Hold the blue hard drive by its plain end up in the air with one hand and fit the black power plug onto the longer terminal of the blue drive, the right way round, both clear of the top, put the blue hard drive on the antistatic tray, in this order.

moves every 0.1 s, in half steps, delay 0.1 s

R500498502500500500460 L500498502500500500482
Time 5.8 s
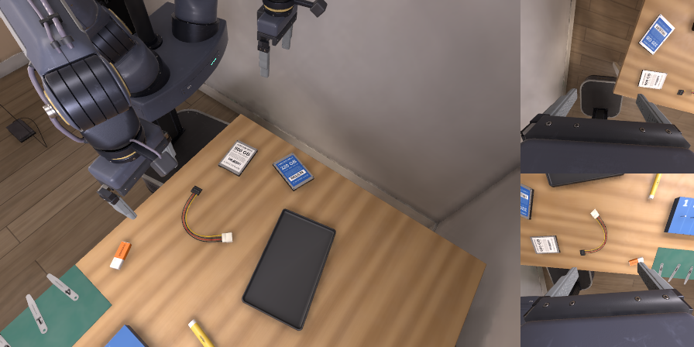C559 R451617311500600500453500412110e406532370 L510619402500600500453500412110e484533472

R501506510500490500460 L501506490498504498500
R505522522500472500460 L504520472496508496500
R508536533500456500500 L507534454496514494500
R509546539500444500460 L512540441495518490500
R509552545500438500460 L512546433493522489500
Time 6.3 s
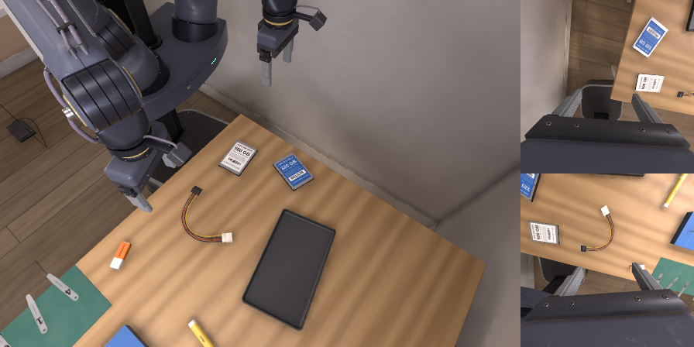C559 R452624317500600500481500402076e406532370 L512625393505600498445501417092e486537464

R511552547500436500468 L512548433491522489500
R511552543498436500500 L512548435491520489500
R509554543500436498500 L512550435489520489500
R507556541500436498500 L512552435489522491500
R509558539500436500500 L512556437491522491500
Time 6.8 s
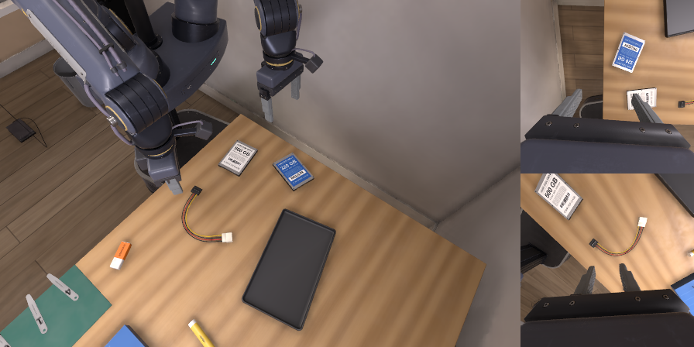C559 R455639328500600500539500408044e407533368 L516639375512599488430500429092e488547450

R510560537500434500500 L510560441489522491500
R508560533500436500500 L508562446489520491500
R504558528500440500500 L507562456489520491500
R505556520500444500500 L506562466490518493500
R503548512498460498500 L503550480492512495500
